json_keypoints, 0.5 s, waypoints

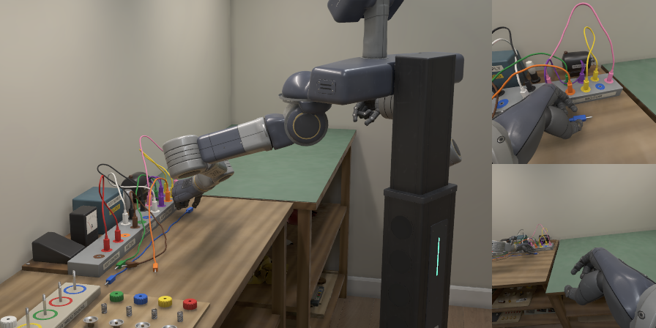R 359 -422 242, 0 72 -69, 97 17 17, 14, tips 15 26 124, 15 67 126, 6 44 74, -10 41 66, -21 39 60. L 593 134 30, 38 -46 -81, -83 -56 -7, 8, tips 15 -31 124, 16 -63 125, 6 -44 74, -10 -40 66, -21 -39 59. Base. Camera -1034 1570 681, 67 -70 -24, -72 -69 0
{"right": {"points": [359.7, -508.2, 325.1, 342.9, -424.6, 238.9, 376.0, -418.8, 244.9], "thumb": [15.4, 26.1, 124.1], "index": [15.4, 67.0, 125.6], "middle": [6.2, 43.7, 74.2], "ring": [-9.8, 40.5, 65.9], "little": [-21.0, 38.8, 59.8]}, "left": {"points": [548.1, 189.1, 126.4, 581.6, 126.4, 28.7, 604.8, 142.0, 30.6], "thumb": [15.2, -30.5, 124.1], "index": [15.6, -63.4, 124.7], "middle": [6.1, -43.8, 74.1], "ring": [-9.7, -40.1, 65.9], "little": [-21.2, -39.2, 59.4]}, "base": [0.0, 0.0, 0.000]}

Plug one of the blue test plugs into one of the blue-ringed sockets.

{"right": {"points": [360.0, -508.2, 325.1, 343.2, -424.7, 238.8, 376.1, -418.8, 244.8], "thumb": [15.2, 26.1, 124.0], "index": [15.3, 66.8, 125.5], "middle": [6.0, 43.7, 74.4], "ring": [-9.9, 40.6, 65.9], "little": [-20.7, 38.8, 59.8]}, "left": {"points": [553.4, 187.2, 111.5, 582.6, 124.3, 12.5, 607.2, 139.4, 14.4], "thumb": [15.1, -29.1, 124.7], "index": [14.8, -64.1, 125.5], "middle": [6.1, -43.3, 74.2], "ring": [-10.0, -40.5, 66.0], "little": [-21.3, -39.2, 59.8]}}
